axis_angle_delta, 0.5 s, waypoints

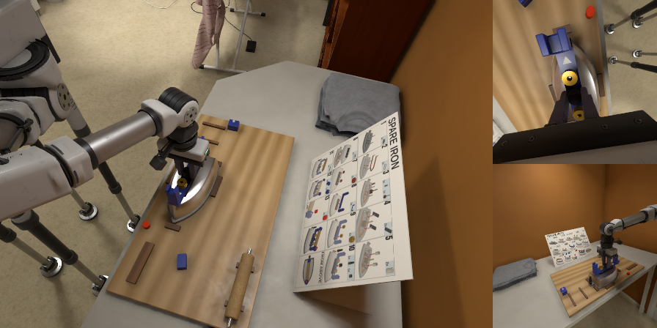R 565 23 113, 0 0 -100, -100 1 0, 23. Base. Camera 786 -374 752, -10 59 -80, 96 27 7

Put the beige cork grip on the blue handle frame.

position: 0.0 0.0 0.1; rotation: 0.22 -0.05 0.97 0.5; gripper: 3.8
base: 0.0 0.0 -0.1
